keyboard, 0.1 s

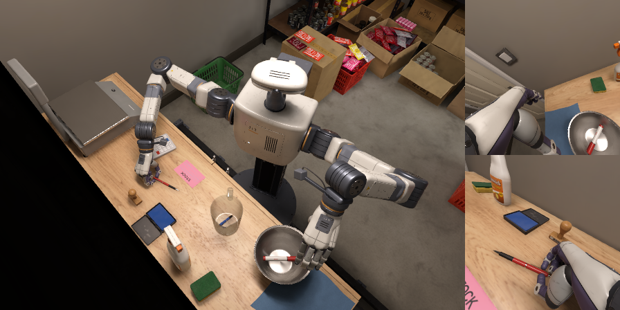R -308 1273 690, 33 93 -17, -47 0 -88, 2, tips 18 33 107, 19 57 108, 7 44 74, -10 40 66, -21 39 60. L 216 881 291, 0 100 0, 45 0 90, 96, tips 15 12 123, 21 -106 124, 4 -106 125, -13 -107 122, -28 -104 102. Base. Camera 1270, 1 84 54, 100 -2 0

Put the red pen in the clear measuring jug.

R> x2 thumb 1 3 -1 index 1 -3 -1
